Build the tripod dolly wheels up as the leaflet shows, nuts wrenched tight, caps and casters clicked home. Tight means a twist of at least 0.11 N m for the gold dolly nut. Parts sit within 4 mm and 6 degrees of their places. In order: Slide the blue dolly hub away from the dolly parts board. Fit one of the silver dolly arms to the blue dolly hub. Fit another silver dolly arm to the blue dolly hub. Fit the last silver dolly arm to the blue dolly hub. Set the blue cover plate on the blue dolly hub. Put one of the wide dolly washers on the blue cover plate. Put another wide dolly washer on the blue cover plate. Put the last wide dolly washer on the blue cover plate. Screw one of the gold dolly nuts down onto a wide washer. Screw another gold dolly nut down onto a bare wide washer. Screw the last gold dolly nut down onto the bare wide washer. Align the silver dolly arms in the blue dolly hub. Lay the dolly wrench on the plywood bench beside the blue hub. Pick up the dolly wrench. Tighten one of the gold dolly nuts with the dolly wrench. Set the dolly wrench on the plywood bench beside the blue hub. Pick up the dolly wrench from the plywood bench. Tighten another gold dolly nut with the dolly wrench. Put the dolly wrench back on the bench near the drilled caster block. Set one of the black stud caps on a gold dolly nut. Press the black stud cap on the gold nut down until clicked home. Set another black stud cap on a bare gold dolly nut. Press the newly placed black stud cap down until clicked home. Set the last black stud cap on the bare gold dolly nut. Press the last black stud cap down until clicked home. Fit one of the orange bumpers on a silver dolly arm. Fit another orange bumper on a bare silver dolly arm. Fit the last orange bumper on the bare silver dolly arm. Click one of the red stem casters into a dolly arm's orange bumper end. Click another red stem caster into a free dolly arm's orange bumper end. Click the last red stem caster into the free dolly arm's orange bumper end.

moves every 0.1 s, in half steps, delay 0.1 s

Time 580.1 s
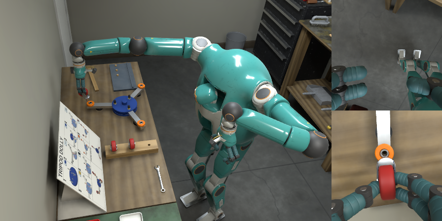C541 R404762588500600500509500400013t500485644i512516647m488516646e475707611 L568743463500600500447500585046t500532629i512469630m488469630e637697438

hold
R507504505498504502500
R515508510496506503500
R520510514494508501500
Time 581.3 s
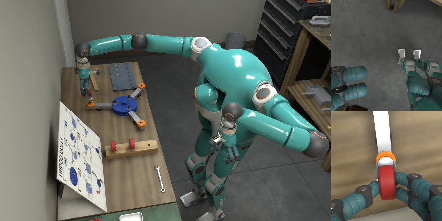C541 R408764589498600497502497400013t500485644i512516647m488516646e475709626 L568743463500600500447500585046t500532629i512469630m488469630e637696438

R500512500
R500512500t500526486i500473486
R500510500
R500510500
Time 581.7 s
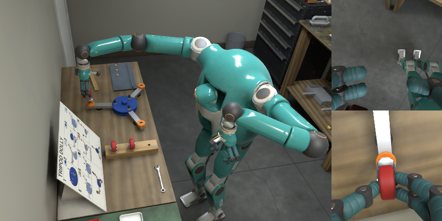C541 R408766589498600497502497400014t500485644i512516647m488516646e475710626 L568743463500600500447500585046t500532629i512469630m488469630e637696438

R500512500
R500512500
R500512500
R500512500
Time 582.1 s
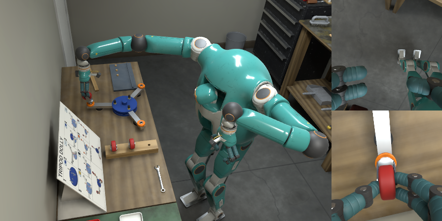C541 R408769589498600497502497400014t500485644i512516647m488516646e475711626 L568743463500600500447500585046t500532629i512469630m488469630e637696438

R500510500
R500508500
hold
hold
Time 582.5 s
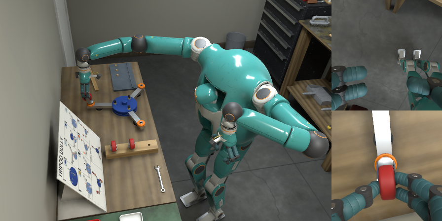C541 R408771589498600497503497400013t500485644i512516647m488516646e475712626 L568742463500600500447500585046t500532629i512469630m488469630e637696438

hold
R500510500
R500514500
R500520502
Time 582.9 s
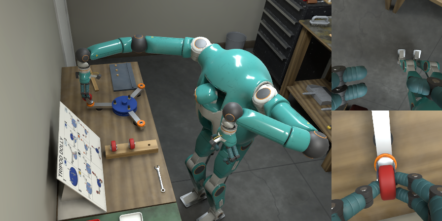C541 R408771589498600497502497400013t500486644i512516647m488516646e475712626 L568743463500600500447500585046t500532629i512469630m488469630e637697438

R500524502t500524488m500476489
R500528502
R500532502t500526486i500475489m500477490
hold
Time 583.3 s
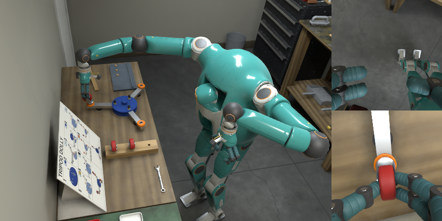C541 R408771589497600497502497400012t500487643i512516646m488516646e475712626 L568743463500600500447500585046t500532629i512469630m488469630e637697438

hold
R500524502t500520490i500481492m500482493
R500516502t500507497i500493498m500494498
R500508502t500499500i500501500m500501500
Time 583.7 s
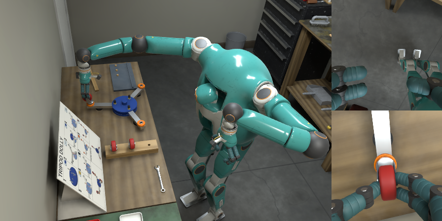C541 R408771589498600497502497400012t500487643i512517647m488517646e475713626 L568743463500600500447500585046t500532629i512469630m488469630e637697438

R500498502t500497500i500502500m500502500
R500484502t500496501i500503500m500503500
R500468500t500496501i500503500m500503500
R500456498t500491502i500508500m500506500
